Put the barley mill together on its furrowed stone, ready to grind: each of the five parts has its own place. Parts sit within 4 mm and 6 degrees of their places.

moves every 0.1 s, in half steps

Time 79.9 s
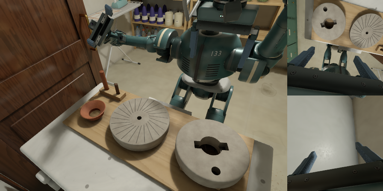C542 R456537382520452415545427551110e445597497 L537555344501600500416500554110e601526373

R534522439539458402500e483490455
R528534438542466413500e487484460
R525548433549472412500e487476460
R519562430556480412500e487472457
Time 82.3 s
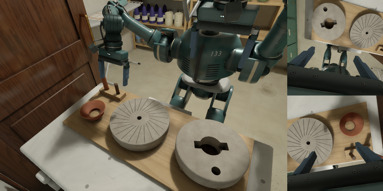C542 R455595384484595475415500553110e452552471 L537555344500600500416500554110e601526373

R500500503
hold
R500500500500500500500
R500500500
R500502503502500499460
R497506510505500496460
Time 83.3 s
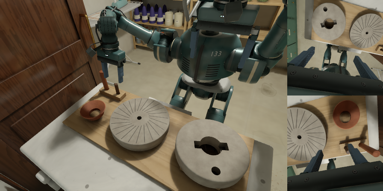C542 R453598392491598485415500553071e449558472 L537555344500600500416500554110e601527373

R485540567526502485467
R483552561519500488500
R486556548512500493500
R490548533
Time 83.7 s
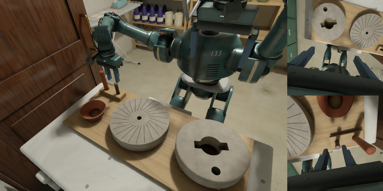C542 R449610405500600500416500554038e445566478 L537555344501600500416500554110e601526373

R495530519
R499514508502500499500
hold
hold
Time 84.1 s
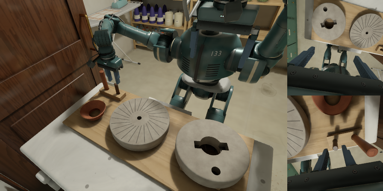C542 R449612407500600500416500554038e444569480 L537555344500600500416500554110e601526373

R501512502498500501500
R504524505
R504540505497500500500e492530509
R502548503
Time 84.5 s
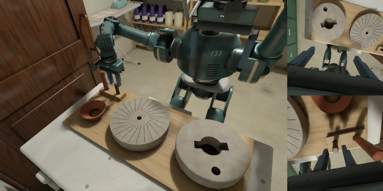C542 R450619407500600499416501554038e443572481 L537555344500600500416500554110e601526373

R501544502
R500532500498500501462
R500518500
R500508500
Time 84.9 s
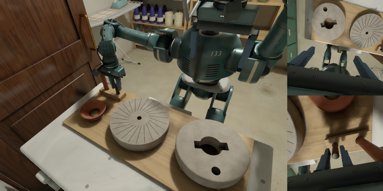C542 R450624407500600498416501554023e442576482 L537555344500600500416500554110e601526373

hold
hold
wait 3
R500486500
R500470500
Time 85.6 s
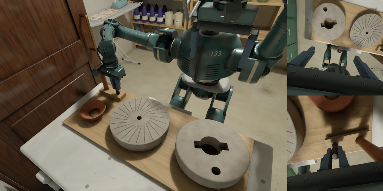C542 R450624407500600498416501554017e442576482 L537555344501600500416500554110e601526373

R500444497
R504428492
R515424471
R528436448e513440445
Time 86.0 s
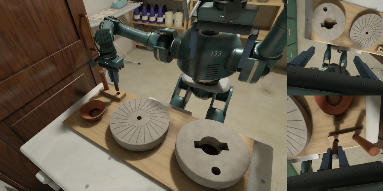C542 R451610405500600498416501554017e444570479 L537555344501600500416500554110e601526373

R540462427e517438427
R547486416e518448418
R548500411e519462413
R549502410e522468410
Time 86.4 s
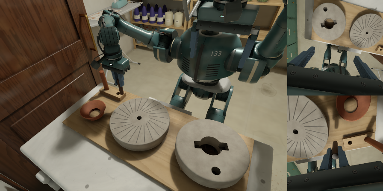C542 R460605389500600499416500554017e447559462 L537555344501600500416500554110e601526373

R549504410e527474409
R549504412e529480410
R545504418e530486417
R540504424e531492426
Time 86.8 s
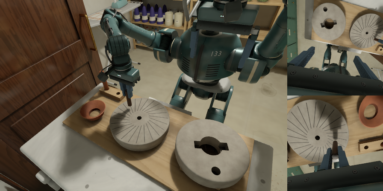C542 R470606370500600499416500554017e453554443 L537555344501600500416500554110e601526373

R531502441e525496443
R522500463e518498464
R509500483
hold
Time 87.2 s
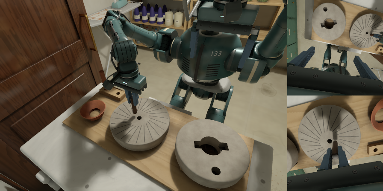C542 R475606361500600499416501554017e458554434 L537555344501600500416500554110e601526373

hold
hold
hold
R510502490
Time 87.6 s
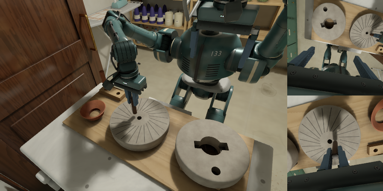C542 R475606361500600498416501554017e457554434 L537555344501600500416500554110e601526373

R521506481
R523512480
R515518486
R507520492
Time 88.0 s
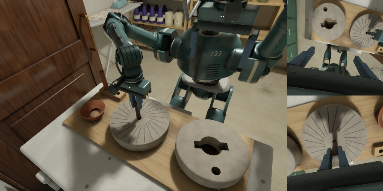C542 R478609358500600498416501554017e459554430 L537555344501600500416500554110e601526373

R503522498
R501528502
R498534501
R500536500e496508498
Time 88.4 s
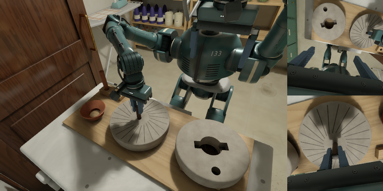C542 R478615357500600499416501554017e458556430 L537555344501600500416500554110e601526373

R500530500e499504498
R500516500
R500506500
hold
R500502500
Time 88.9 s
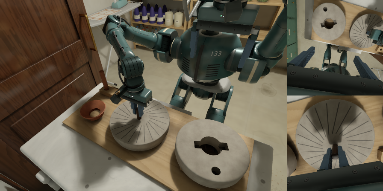C542 R479618357500600498416501554017e458557429 L537555344500600500416500554110e601526373

R500502500500500500528 L500502500500500500465
R500500500 L504514495500496500500e512504486
R500498500 L509530488500492500500e524508472
L517554479500488500500e539516455
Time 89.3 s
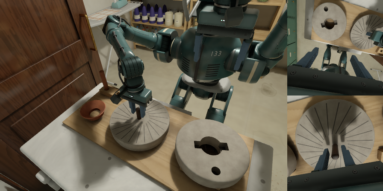C542 R479618358500600498416501554039e458557429 L538558343501600500414500552086e603527370

R500494500 L522572473500484500500e549526442
R500480500 L526588468500480500500e552538430
R500462497500498500530 L527594467500478500500e551548426
R510440490500496500500 L527594467501478502500e548552431
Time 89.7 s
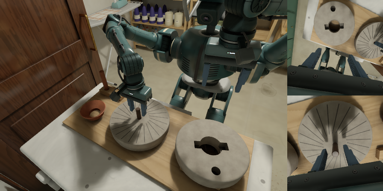C542 R479614357500600498416501554050e458556430 L543575337501600500408501540075e614535357

R524430479500492500500 L527596467501480502500e543546447
R550454457500482500500 L529596465500480500500e537544457
R573490437500472500500 L529596465500478500500e534546459
R584516426501468502500 L528594464500478500500
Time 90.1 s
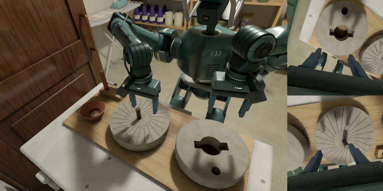C542 R488605349500600498410501543075e467553421 L549596330500600500403500525075e622544347

R586522425500466500500 L531592461500480500500e532546466
R584522429500468500500 L536578455500486500500e535552466
R584522429500470500500 L540562450500490500500e535548473
R582524430500476500500 L537540457e531540481
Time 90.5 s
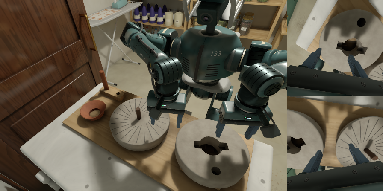C542 R505609334500600499402500521075e482559405 L556612321500600500401500514075e629554340

R574526436497484500500 L527522469e523534485
R555522450497492500500 L513508485e513520490
R537516467
R518508484
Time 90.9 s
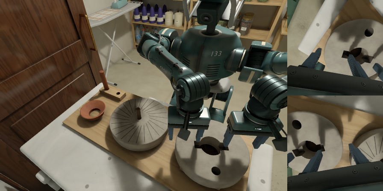C542 R517613324500600499401500513075e496566395 L560615317500600500401500514075e632559338

L500500500500498500500
hold
hold
R498510501 L502510503
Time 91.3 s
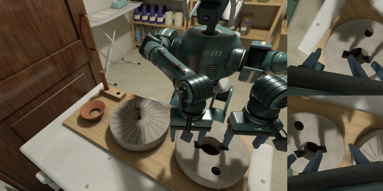C542 R518614322500600498401500514075e497566394 L560615317500600500401500513075e632559338

R498522501500502500500 L505522506
R497536500 L508536507
R500542500500502500500 L506542505
R500538500 L502540503500502500500
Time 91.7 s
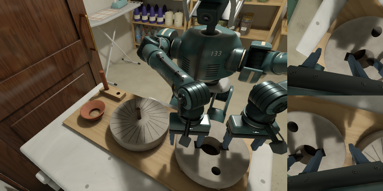C542 R518620322500600498401500515075e495569394 L561622318500600500401500513075e634561337

R500528500 L500532500
R500518500 L500520500
R500510500500500500460e503498500 L500510500500500500460
R500504500500500500460 L500504500500500500460
